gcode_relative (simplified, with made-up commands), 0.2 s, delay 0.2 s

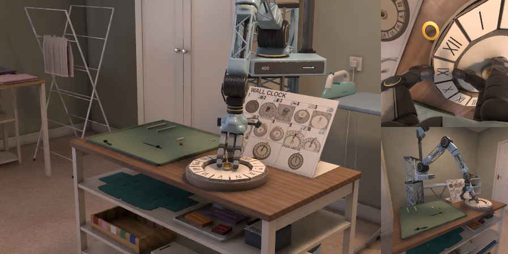R 705 -281 39, 3 -2 -100, 95 -32 4, 37, tips 0 -34 156, 30 115 165, 0 27 158, -30 114 165. Base. Camera 2711 -592 708, -96 7 -26, 7 100 0

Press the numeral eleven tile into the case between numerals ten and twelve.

G91 G1 X-0.4 Y-0.1 Z10.7 A0.0 B0.0 C0.0 S41.9
M100 (index) 0.0 1.5 -1.3
M100 (middle) 0.0 2.7 0.3
M100 (ring) 0.0 3.5 -2.3
